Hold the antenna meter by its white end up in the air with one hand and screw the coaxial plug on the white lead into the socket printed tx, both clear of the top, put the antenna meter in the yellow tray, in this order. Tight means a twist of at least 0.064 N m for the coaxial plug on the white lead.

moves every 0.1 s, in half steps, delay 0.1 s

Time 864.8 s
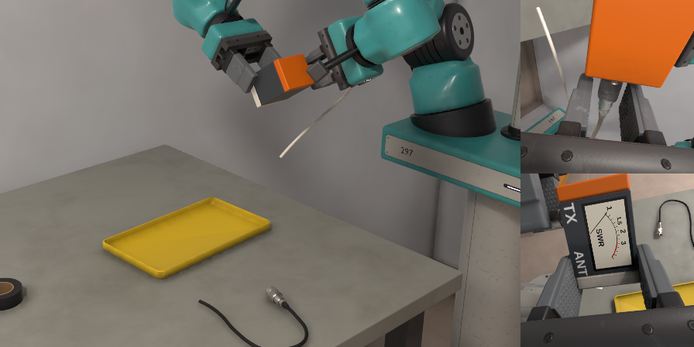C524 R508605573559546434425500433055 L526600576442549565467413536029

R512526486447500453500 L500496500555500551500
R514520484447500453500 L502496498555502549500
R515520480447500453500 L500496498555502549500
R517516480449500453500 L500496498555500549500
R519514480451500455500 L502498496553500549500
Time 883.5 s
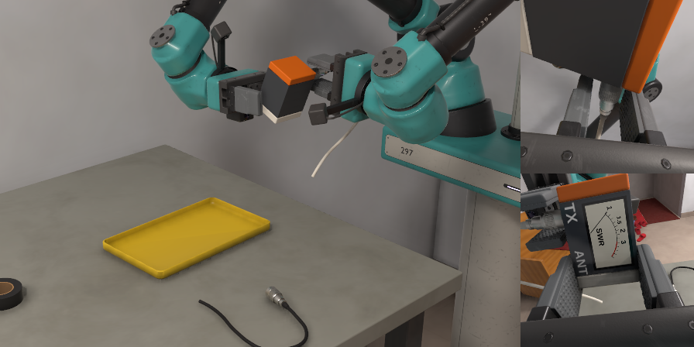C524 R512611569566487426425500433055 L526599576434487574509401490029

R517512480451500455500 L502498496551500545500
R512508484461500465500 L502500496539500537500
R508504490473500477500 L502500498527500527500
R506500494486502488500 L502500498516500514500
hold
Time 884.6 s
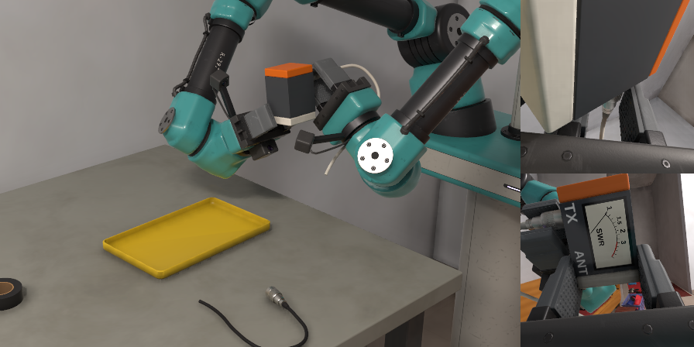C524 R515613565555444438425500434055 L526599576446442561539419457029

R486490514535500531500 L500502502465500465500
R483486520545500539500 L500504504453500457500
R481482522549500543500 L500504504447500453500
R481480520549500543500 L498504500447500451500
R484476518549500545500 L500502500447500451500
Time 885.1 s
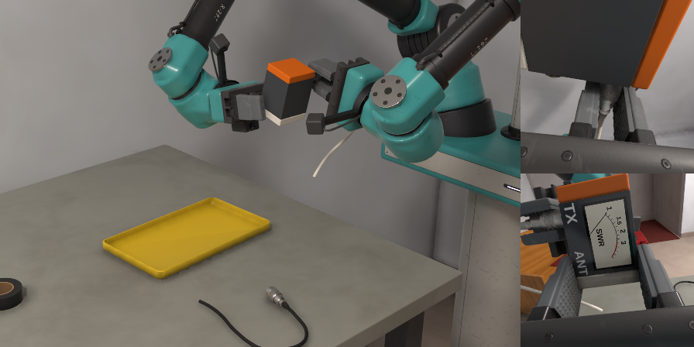C524 R512611569566486426425500434055 L526599576435485574510401489017

R486474516551500545500 L502502500445500451500
R486470514551500547500 L502502498445498451500
R488470510549500545500 L500502496447500453500
R490468508549500545500 L500500498447500453500
R492468506549500547500 L500500498447500451500
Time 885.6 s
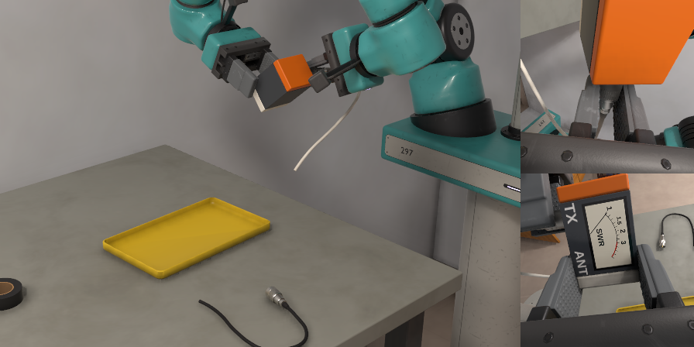C524 R508604573559547435426501433055 L526601576443549565467413537017

R498468502549502547500 L502500498447500453500
R500470498547502545500 L502502496449502455500
R502474496539500537500 L502500498459502463500
R500486496525500525500 L500502500473500473512
R500498500504500504500 L500502502494500494500
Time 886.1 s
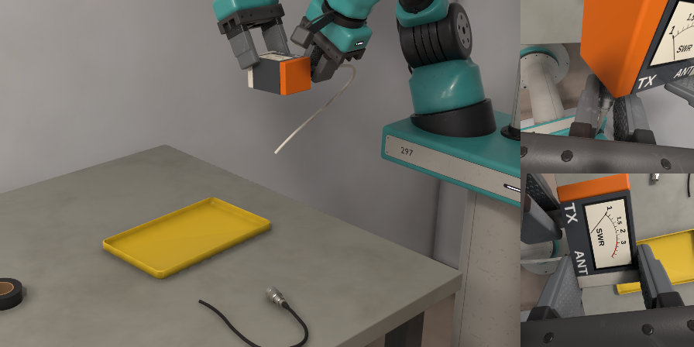C524 R508596573531589466425500433055 L526601575472591531439458568017

R500512502482500484500 L500502504518502516500
R500524502467500467500 L502502502537502533500
R500528502455500459500 L500500502547500543500
R500530500449498453500 L498498502553500547500
R504530498447498453500 L500496502555502549500
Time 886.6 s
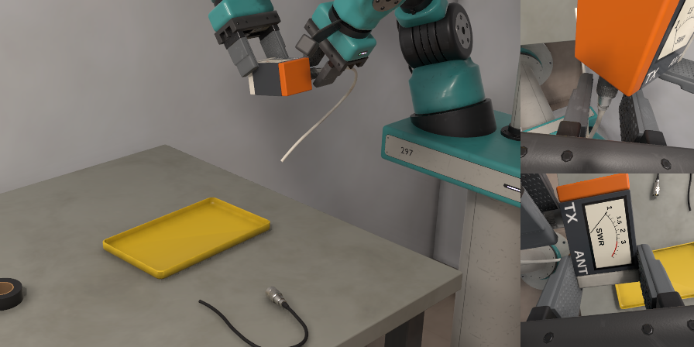C524 R507600573543576451425500434055 L526601576459578546448438558029

R506532492449500453500 L500498500555502549500
R508528490449500453500 L500496500555500549500
R510526488447498453500 L498496500555500549500
R512524486447498451500 L500496500555500549500
R512522482447500451500 L500496500555502549500
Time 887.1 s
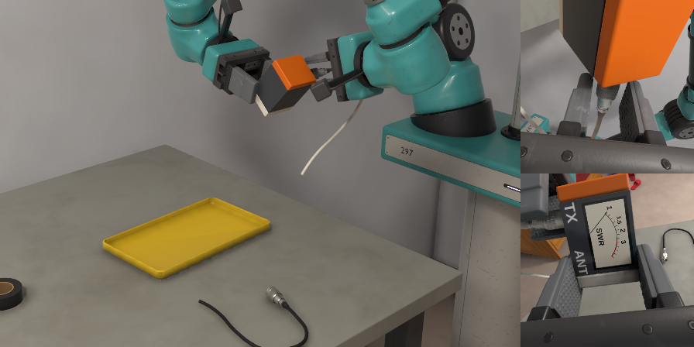C524 R509607571565522427426500433055 L526600576435524573484403518029

R515518480447502453500 L500496498555500551500
R519516480447500453500 L502498496555500551500
R519512480449500455500 L504498496553500549500
R514508482459500463500 L502498496543500541500
R510506488471500473500 L500500498529500529480
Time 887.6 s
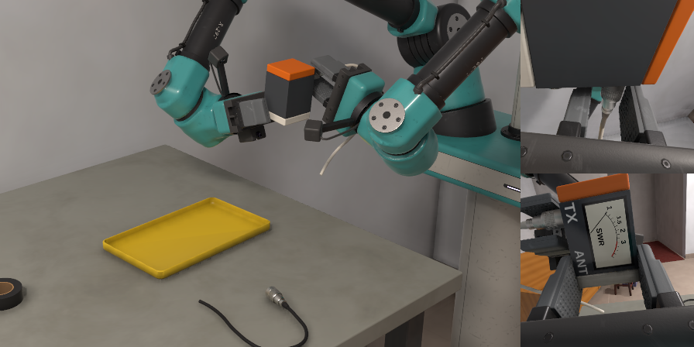C524 R514612566561460432425500433055 L526599576439459568527409469029

R502502498494500494500 L502500500508500506500
R492498508516500514500 L500502500484500486500
R486488516533502531500 L500500504465502467500
R481488520545500539500 L498504504453500457500
R481482520549500543500 L500502502449500453500
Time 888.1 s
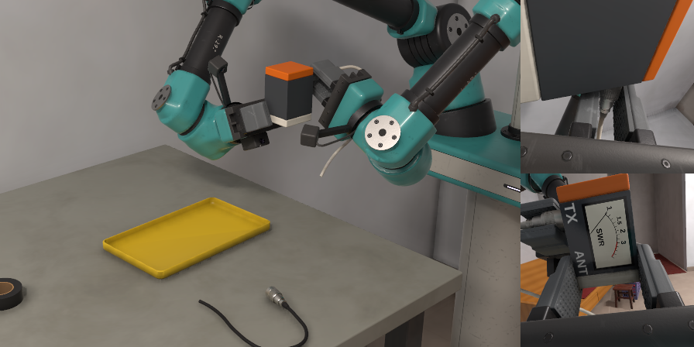C524 R513613567561462431425500434055 L526599576439461569526408470017

R482480518549500545500 L500504500447500451500
R484476518549500545500 L500504500445500451500
R486474518551500545500 L500502500445500451500
R488472514551502545500 L500502500445500451500
R490468512549502547500 L500502498445498451500
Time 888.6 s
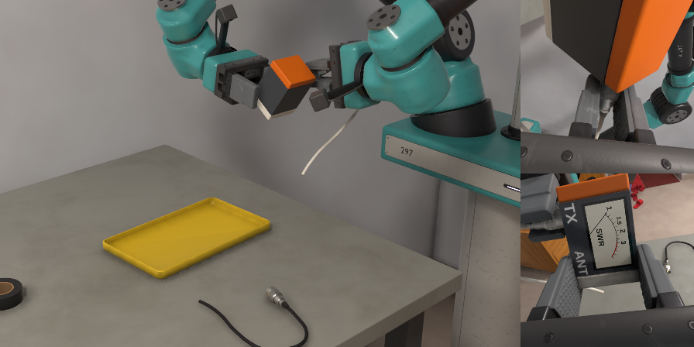C524 R509608572565523428426501433055 L526600576436525573483403518017

R490468508549500547500 L500502498447500453500
R494468504551500547500 L500500498447500453500
R498470500549502545500 L500502498447500453500
R500468500547502545500 L500500498449500455500
R502474496539500537500 L500502498459502463500
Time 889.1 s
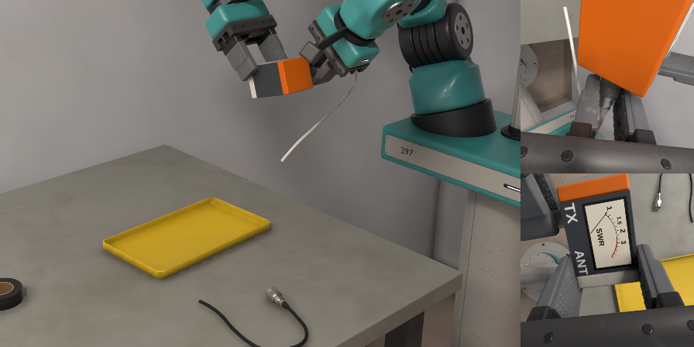C524 R507599574543576452426501433055 L526601576460580545447440559017

R502482496527500525500 L500502498471502473500
R502492498514500512500 L500502500484500486500
L500502502494500494500
hold
hold
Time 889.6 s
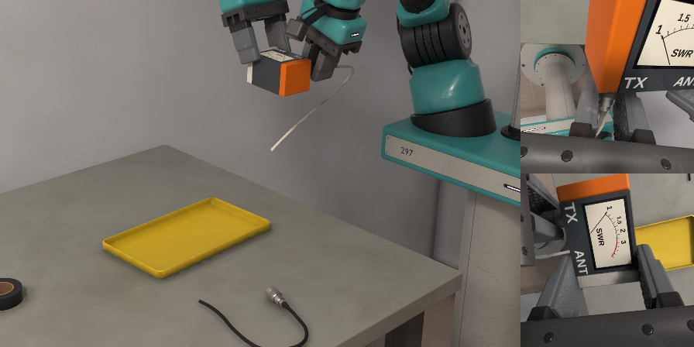C524 R508595573525592471425500433055 L526601575478595524437468571017

hold
R500506500488500490500 L502500502512500510512
R498514502477500479500 L502500502525500521500
R498522502465500467500 L500500502537502533500
R500528502455500457500 L500498502547502543500
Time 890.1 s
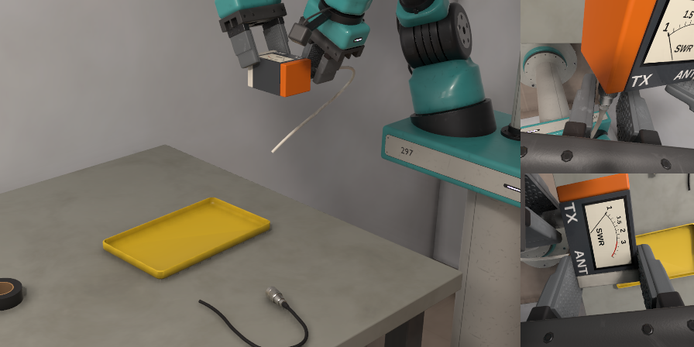C524 R508597573532588464425500433055 L526601576472590532440457567028

R500530500451500453500 L500498502553500547500
R502530498449500453500 L498498500555500549500
R504530494449498455500 L498496500553500549500
R506528492449498455500 L500496500553500549500
R510526488447500453500 L500496500555502549500
